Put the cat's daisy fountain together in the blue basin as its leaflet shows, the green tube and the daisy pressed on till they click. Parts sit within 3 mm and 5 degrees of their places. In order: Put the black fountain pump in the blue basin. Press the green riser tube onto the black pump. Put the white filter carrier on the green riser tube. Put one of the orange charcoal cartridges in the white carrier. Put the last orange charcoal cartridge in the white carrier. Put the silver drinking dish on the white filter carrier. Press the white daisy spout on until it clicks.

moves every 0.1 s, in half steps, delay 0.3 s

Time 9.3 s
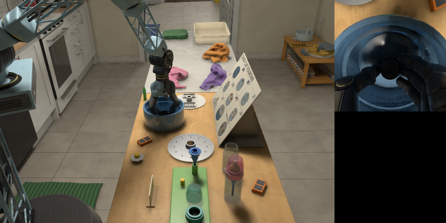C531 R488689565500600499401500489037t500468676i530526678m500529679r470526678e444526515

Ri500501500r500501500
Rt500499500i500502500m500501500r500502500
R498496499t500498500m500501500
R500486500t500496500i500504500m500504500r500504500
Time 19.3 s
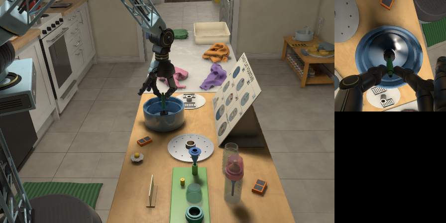C531 R488666565496600502413496549010t500482675i530607671m500516677r470598676e433510514

R500516500
R500514497
R500514500
R500516500
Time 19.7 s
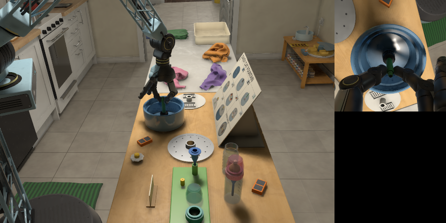C531 R487671565496600502413496549010t500482675i530607671m500516677r470598676e435513515

R498520499
R498524499
hold
hold
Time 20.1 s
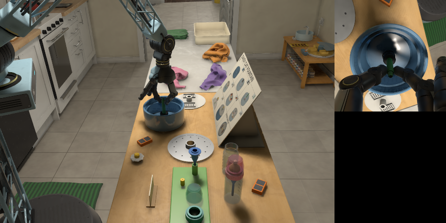C531 R488672565497600502413496549010t500482675i530607671m500516677r470598676e435513515

hold
R498512499
R498504499
R498498499
R498494499
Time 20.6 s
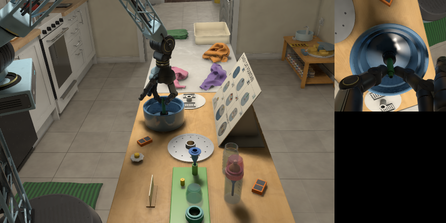C531 R488672565497600502413496549010t500483674i530607671m500516676r470598676e435513515

R498494499
hold
hold
hold
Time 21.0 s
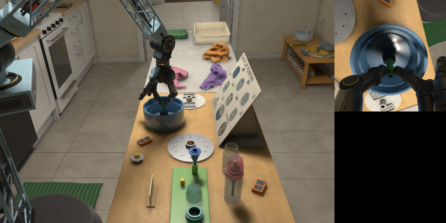C531 R488671565497600502413496549010t500482675i530607671m500516677r470598676e435513515

R500502500t500514494i500501499m500478490
R500506500t500505498i500501500m500492497
Rt500499500m500500501
Ri500501499m500501500
Rt500499500
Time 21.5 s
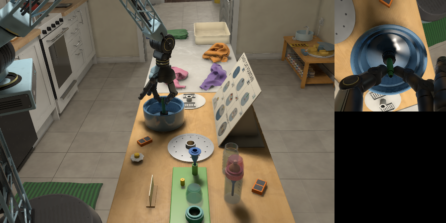C531 R487671565497600502413496549011t500482675i530606672m500516677r470598676e435513515

R500498500i500499501m500501500
R500480500t500497500i500498502m500502500
R500458503t500492500i500506496m500507500r500509495
R505438510t500487500i500510493m500512500r500515491
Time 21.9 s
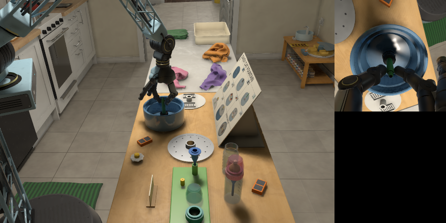C531 R488671565497600502413496549015t500480675i530607671m500518677r470598676e435513515

R513434522t500486501i500513490m500513501r500519487
R534464550i500512490m500510501r500517488
R553502577i500509492m500506500r500512491
R563530596498500499500t500497500m500503500r500508493
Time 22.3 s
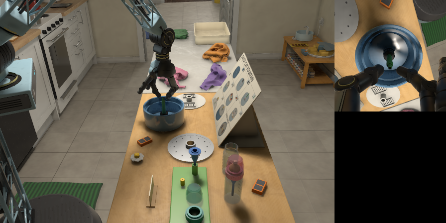C531 R488663566497600502413496549031t500472675i530613667m500526677r470608670e432509514

R565536597i500509493
R562534594i500508493r500502498
R563536593500500497500i500505496r500505496
R564538594r500505496
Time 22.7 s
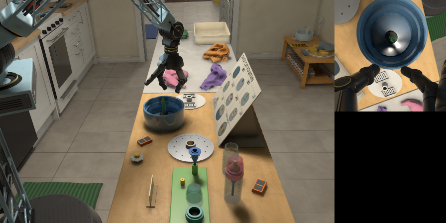C531 R500663583497600501413497549046t500464676i530620661m500534678r470621660e438518524

R560536593500500494500r500504496
R554530582i500501499r500501499
R544526569r500501499
R534518550498500496500r500503497
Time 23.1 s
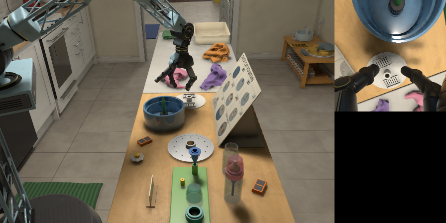C531 R511669599497600501413497549047t500464676i530624658m500534678r470624657e444530534

R524514536r500503497
R514506520
hold
R501500498
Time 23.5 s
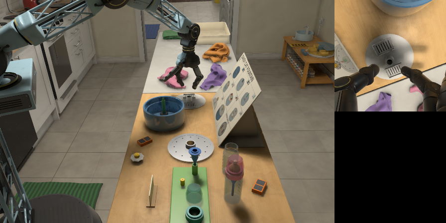C531 R520674613499600499413499549047t500464676i530623658m500534678r470623659e447546546

hold
hold
R498514499
R498532499501502498500
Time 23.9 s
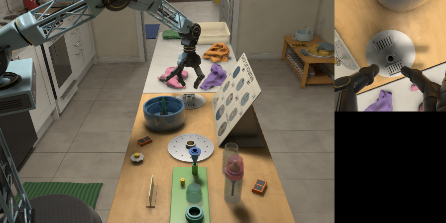C531 R520675614499600500413500549047t500464676i530623658m500534678r470622659e447546547

R496554499
R496564499500502500500
R494562500500502500500
R499552502
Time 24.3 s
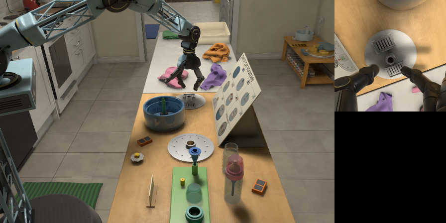C531 R520680614500600500413500550047t500464676i530623658m500534678r470622659e448549548

R500536500
R501522498
R500510500
hold
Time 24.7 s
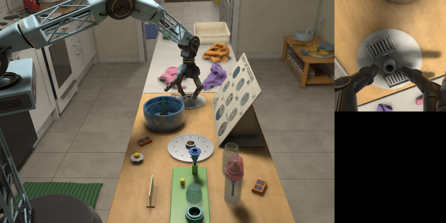C531 R520690614500600500414500551047t500464676i530623658m500534678r470622659e450555549

hold
R498500499
hold
Rt500503500m500497500r500502498
Rt500507500m500493500
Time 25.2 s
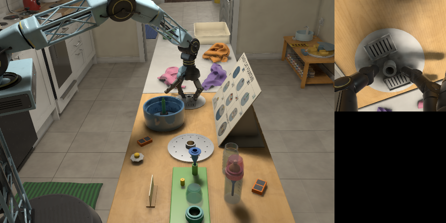C531 R520693614500600500414500551047t500464676i530623658m500534678r470622659e450557550

Rt500510500m500490500
Rt500501500m500499500r500503497
Rt500506499i500500499m500491498r500502498
Rt500501500i500502498m500499500r500504497
Rt500505500i500502498m500496500
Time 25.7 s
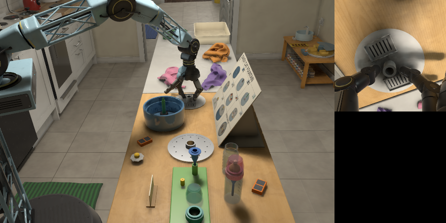C531 R520693614500600500414500551036t500469676i530623658m500529678r470621660e450557550

Rm500498501
Rt500504500
Rt500506498i500501499m500489496r500498502
Rt500514495i500498502m500478491r500493506
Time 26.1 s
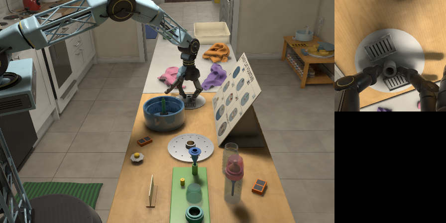C531 R520693614500600500414500551028t500472676i530621660m500524678r470623658e450557550

Rt500517493i500494505m500472488
R500492500i500492506m500475490r500492506
R500476500t500517494i500491506m500474490r500492506
R500456500i500493505r500492506
